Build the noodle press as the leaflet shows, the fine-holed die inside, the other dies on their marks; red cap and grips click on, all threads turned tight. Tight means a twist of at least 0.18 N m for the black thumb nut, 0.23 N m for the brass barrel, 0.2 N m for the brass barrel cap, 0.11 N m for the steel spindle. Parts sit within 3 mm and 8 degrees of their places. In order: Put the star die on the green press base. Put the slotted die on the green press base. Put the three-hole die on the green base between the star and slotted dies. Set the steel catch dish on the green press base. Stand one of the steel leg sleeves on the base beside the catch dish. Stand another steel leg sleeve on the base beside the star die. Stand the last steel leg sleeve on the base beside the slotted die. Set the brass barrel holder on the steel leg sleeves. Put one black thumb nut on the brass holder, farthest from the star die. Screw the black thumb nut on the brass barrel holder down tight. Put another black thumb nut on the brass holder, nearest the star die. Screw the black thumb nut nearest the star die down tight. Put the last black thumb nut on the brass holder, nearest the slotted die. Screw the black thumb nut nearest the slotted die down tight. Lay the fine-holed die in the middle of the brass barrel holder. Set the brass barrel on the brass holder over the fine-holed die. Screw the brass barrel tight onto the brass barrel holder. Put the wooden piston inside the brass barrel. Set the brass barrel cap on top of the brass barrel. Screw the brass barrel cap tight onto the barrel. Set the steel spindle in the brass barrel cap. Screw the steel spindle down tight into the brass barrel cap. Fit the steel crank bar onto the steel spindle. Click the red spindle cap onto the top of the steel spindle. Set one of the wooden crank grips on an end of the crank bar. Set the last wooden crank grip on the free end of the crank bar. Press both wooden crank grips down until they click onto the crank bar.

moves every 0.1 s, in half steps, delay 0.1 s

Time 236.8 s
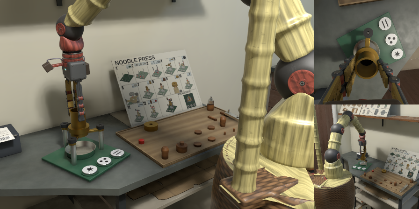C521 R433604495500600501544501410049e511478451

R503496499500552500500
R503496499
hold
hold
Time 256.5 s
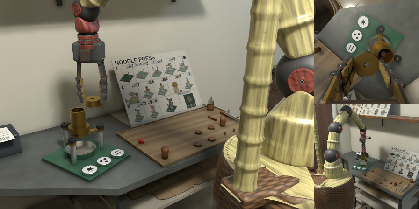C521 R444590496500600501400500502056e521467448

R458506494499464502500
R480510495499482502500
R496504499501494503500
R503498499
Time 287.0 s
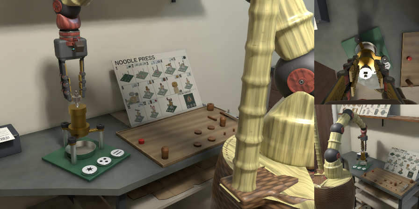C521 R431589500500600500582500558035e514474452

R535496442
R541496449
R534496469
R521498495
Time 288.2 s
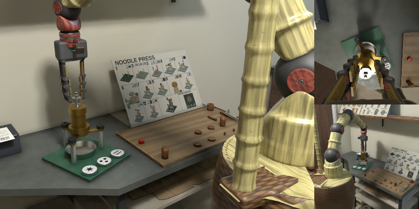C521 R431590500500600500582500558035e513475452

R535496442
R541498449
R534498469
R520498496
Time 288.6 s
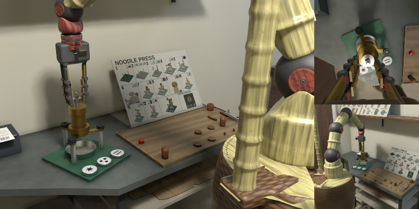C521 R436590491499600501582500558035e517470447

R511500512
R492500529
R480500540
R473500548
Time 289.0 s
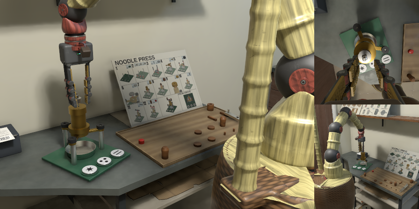C521 R437591491499600500581500558036e518470447

R474498544
R478498520
R491496489
R513496456
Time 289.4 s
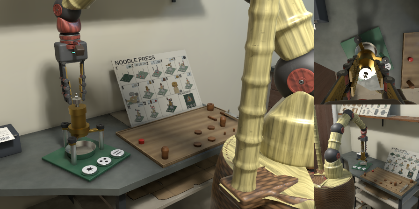C521 R431591500500600500582500558035e513475452

R535496442
R541496449
R534496469
R522500497
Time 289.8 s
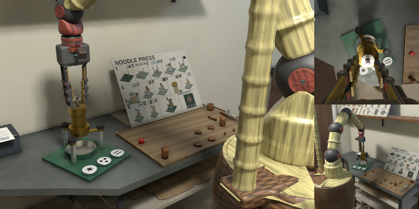C521 R436591491499600501582500558035e517470447

R510502514
R492500529
R480498540
R473498548
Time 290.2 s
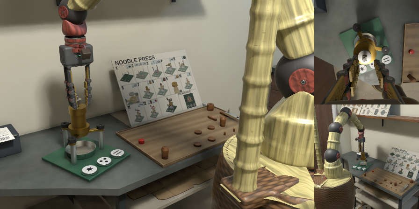C521 R437592492499600500581500558036e517470448

R472498545
R478496520
R491496489
R513496456
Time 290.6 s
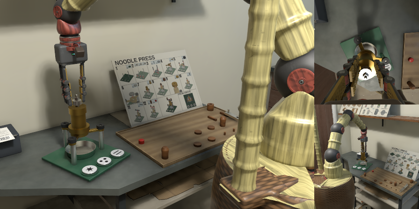C521 R431593500500600500582500558035e513476452

R535496442
R540498450
R534498469
R523500495
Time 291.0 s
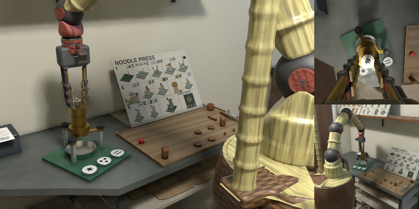C521 R435593491499600501582500558035e516471447

R510500514
R492498529
R478498539
R473496548
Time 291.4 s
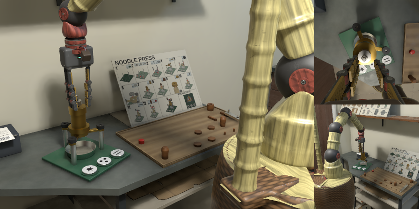C521 R437593492499600500581500558036e517471448

R472496545
R478494520
R491494489
R513494456
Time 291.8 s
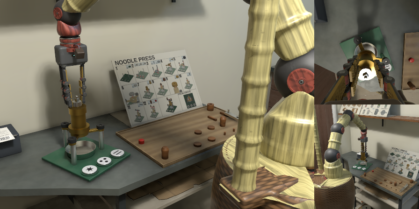C521 R431594500500600500582500558035e512476452

R534494444
R536496457
R522494486
R501498515
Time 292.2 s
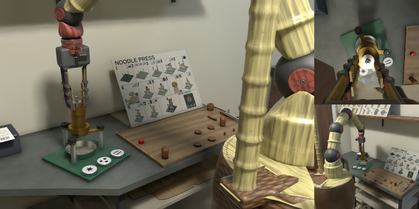C521 R435593492499600501582500558035e516471447

R486498529
R489498519
R498498506
hold
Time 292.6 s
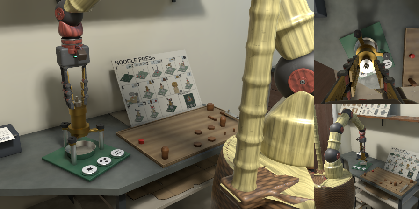C521 R433594496500600500582500558035e514473450

hold
hold
hold
hold
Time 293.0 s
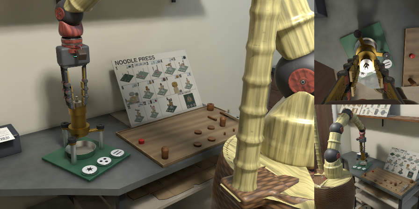C521 R434593495500600500582500558035e515473450

R502496501
hold
R503496499
hold
hold
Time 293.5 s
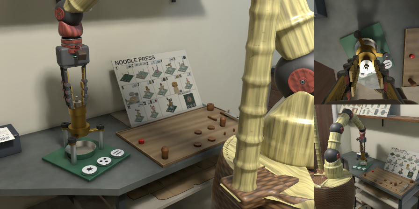C521 R433593496500600500582500558035e514473450

R519494477
R533494461
R529492470
R515494499
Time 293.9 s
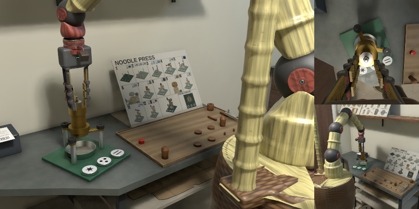C521 R437593491500600500582500558035e517471447

R492498529
R477502543
R470500551
R472498545
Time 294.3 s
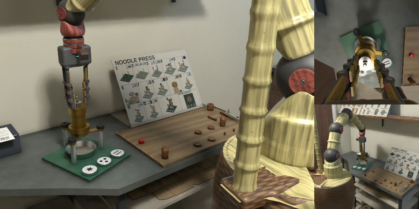C521 R434593496500600500581500558036e516472449

R478496520
R491496489
R515496457
R534494444
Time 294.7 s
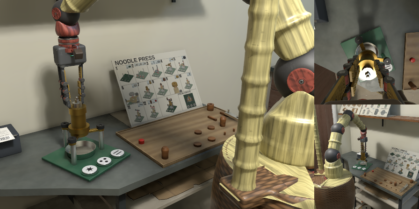C521 R430594498500600500582500558035e512476452

R536494457
R523496483
R502498513
R488500530
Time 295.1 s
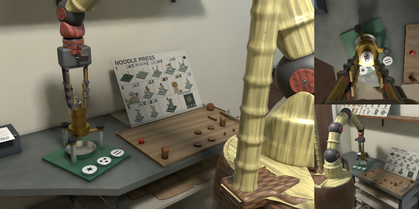C521 R436593492499600501581500558035e516471447

R488498523
hold
hold
hold
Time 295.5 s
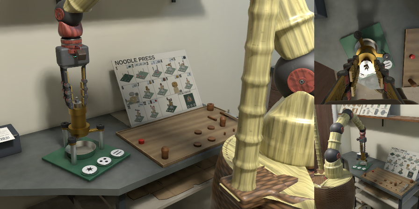C521 R433594496500600500582500558035e514474450

hold
hold
R502498501500500500465
R503496499
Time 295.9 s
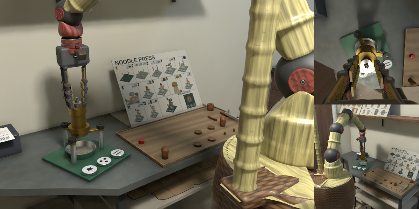C521 R434594495500600500582500558035e514473450

hold
hold
hold
hold
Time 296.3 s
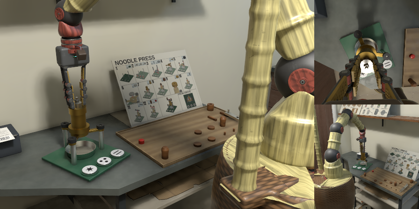C521 R433594495500600500582500558029e514473450

hold
hold
R503496499500524500500
R503496499500568500500
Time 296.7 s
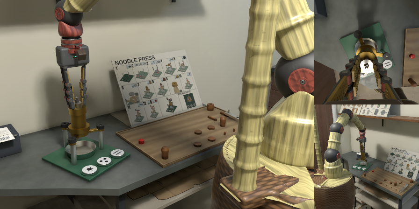C521 R433594495500600500582500557028e514473450

R503496499500604500500
R503496499502620501500
R503496499502622501500
R502496501500620500500
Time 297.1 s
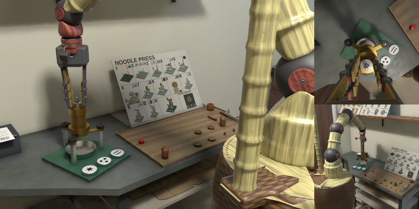C521 R434594495500600500599500490029e514474450

R502496501500620500500
R502496501500620500500
R502496501502622501500
R502496501502620501500
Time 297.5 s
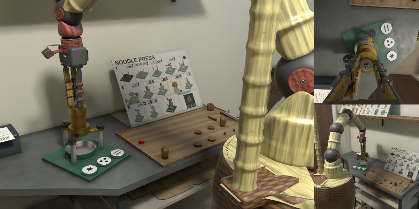C521 R433594495500600500559500420029e514474450

R500496500502596501500
R502496501500552500500
hold
hold
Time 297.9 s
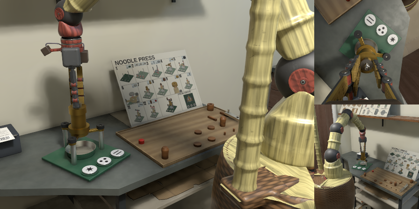C521 R433594495500600500510500401029e514474450

R502496501502502501515
hold
hold
hold
